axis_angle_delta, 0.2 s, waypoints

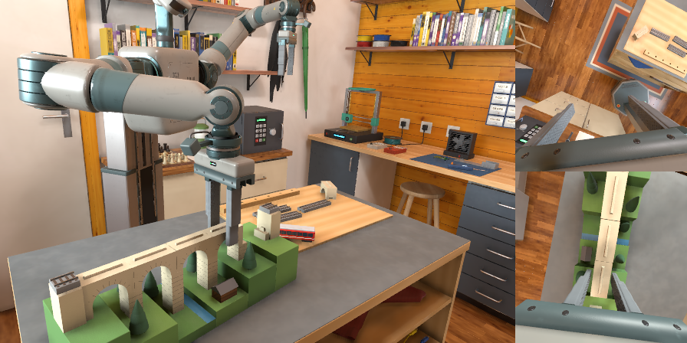R 551 -557 136, 0 0 -100, -91 42 -1, 47. L 388 400 435, 0 0 -100, 0 -100 0, 128. Base. Camera 835 -1153 470, -32 90 -29, 94 35 4

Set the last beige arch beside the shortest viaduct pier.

right position: 0.0 0.1 1.5
left position: 0.0 0.0 0.0; rotation: -0.92 -0.40 -0.03 0.1
base: 0.0 0.0 0.0
